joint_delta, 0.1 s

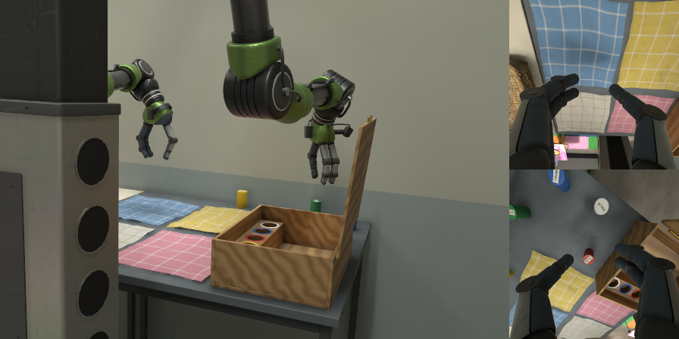R joints 11 10 89 29 -71 126, 594 -272 976, 1 -7 -100, -78 -62 3, 60, tips 0 -39 146, 12 38 147, -12 38 147. L joints 7 15 84 40 -101 89, 574 220 988, 0 0 -100, -1 -100 0, 44, tips 0 31 146, 12 -30 147, -12 -30 147. Torso joints 813. Base. Camera -590 -529 1200, 92 35 -18, 36 -93 5

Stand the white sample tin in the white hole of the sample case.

R510506474481546554492t500506499i500495499m500495499 L500500499500500500501i500499500m500499500 B500500500
